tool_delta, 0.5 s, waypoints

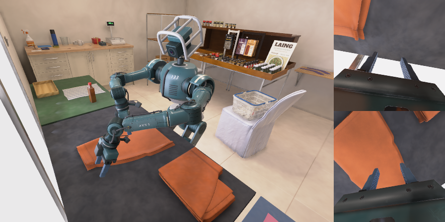R -176 537 698, 21 97 -12, 20 -16 -97, 58. L -254 570 470, -37 91 -19, 55 5 -83, 64. Base. Camera 1487, 2 51 86, 100 -5 0

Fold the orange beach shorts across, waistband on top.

R410476509482509564500 L501460522515497524500 B500500500
